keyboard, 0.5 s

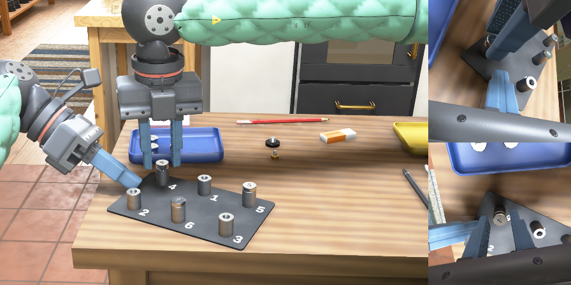R -71 363 702, 0 100 0, 97 0 22, 30. L -113 388 679, 80 58 -15, 2 -28 -96, 0. Camera 1227, 1 43 90, 100 -1 0

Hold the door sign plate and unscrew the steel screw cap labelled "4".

R> e60
